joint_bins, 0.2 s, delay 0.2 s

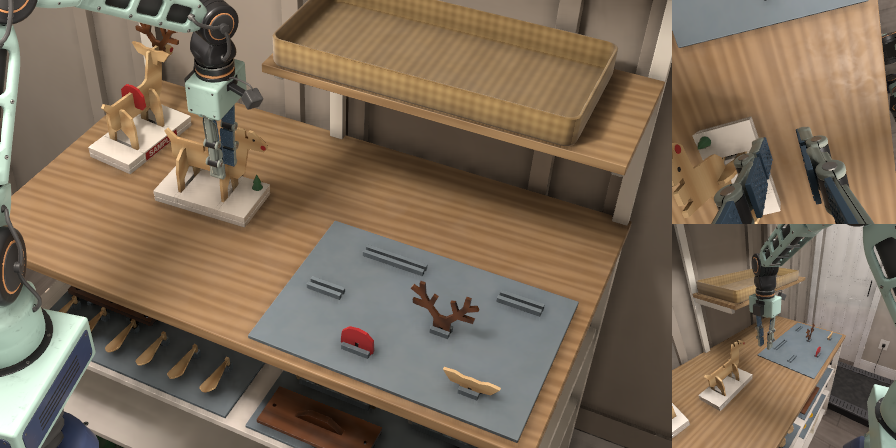R joints -9 29 -40 100 23 58 60, 485 -177 1036, 1 1 -100, -99 17 -1, 28. Torso joints 395. Base. Camera -764 -701 2085, 72 19 -67, 25 -97 0

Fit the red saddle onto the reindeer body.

151 132 129 131 132 123 104 52 128 128 128 128
